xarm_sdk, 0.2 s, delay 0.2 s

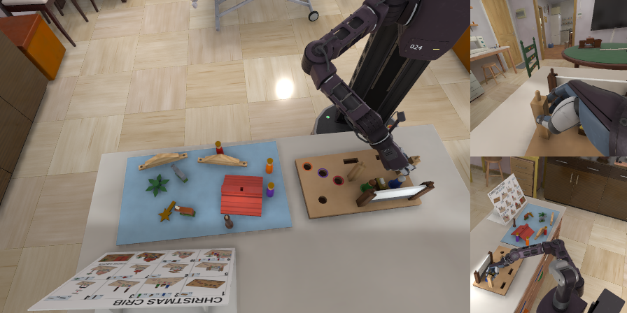R 530 -15 835, -26 67 -69, 93 37 0, 15, tips 17 26 104, 22 54 106, 3 53 105, -8 36 47, -18 34 43. Base. Camera 1023 -386 1597, -45 -19 -87, -27 96 -7
arm.set_servo_cartesian([529.9, -14.7, 835.0, -180.0, -46.1, 111.4])
arm.set_gripper_position(156)
arm.move_thumb(16.7, 26.0, 103.8)
arm.move_index(21.7, 53.9, 105.6)
arm.move_middle(2.9, 52.9, 104.5)
arm.move_ring(-8.3, 36.1, 47.1)
arm.move_little(-18.2, 34.4, 43.1)
base.move(0.0, 0.0, 0.0)

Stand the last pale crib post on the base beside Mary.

arm.set_servo_cartesian([529.7, -14.2, 834.4, -179.8, -46.2, 111.3])
arm.set_gripper_position(187)
arm.move_thumb(16.6, 23.5, 103.9)
arm.move_index(21.4, 57.1, 105.6)
arm.move_middle(3.0, 55.9, 104.5)
arm.move_ring(-8.3, 35.8, 47.1)
arm.move_little(-18.3, 33.7, 43.0)
base.move(0.1, -0.1, 0.0)
